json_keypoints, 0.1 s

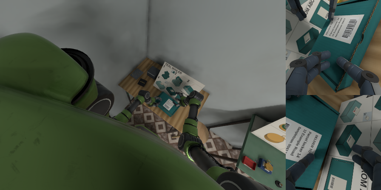R 557 -45 117, 36 53 -76, 82 21 53, 76, tips 0 -48 146, 12 45 147, -12 46 147. L 453 75 95, 64 -48 -60, -75 -23 -62, 12, tips 0 15 146, 12 -14 147, -12 -14 146. Base. Camera 83 32 974, 35 22 -91, 53 -85 0
{"right": {"points": [513.6, -109.0, 209.2, 517.2, -54.7, 92.0, 596.2, -34.9, 142.9], "thumb": [0.0, -47.5, 145.5], "index": [11.5, 45.3, 146.9], "middle": [-11.5, 45.9, 146.9]}, "left": {"points": [376.0, 132.6, 166.9, 441.2, 71.8, 85.0, 464.9, 78.9, 104.7], "thumb": [0.0, 15.0, 145.6], "index": [11.5, -13.8, 146.6], "middle": [-11.5, -13.6, 146.5]}, "base": [0.0, 0.0, 0.000]}

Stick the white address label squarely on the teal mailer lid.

{"right": {"points": [510.0, -108.4, 203.1, 513.5, -54.6, 85.5, 593.0, -34.7, 136.6], "thumb": [0.0, -47.3, 145.6], "index": [11.5, 45.6, 146.9], "middle": [-11.5, 45.9, 146.8]}, "left": {"points": [376.1, 131.7, 163.5, 437.7, 70.2, 78.5, 468.3, 79.3, 103.8], "thumb": [0.0, 23.5, 147.9], "index": [11.5, -14.4, 146.5], "middle": [-11.5, -13.7, 146.4]}, "base": [-0.1, 0.0, 0.000]}
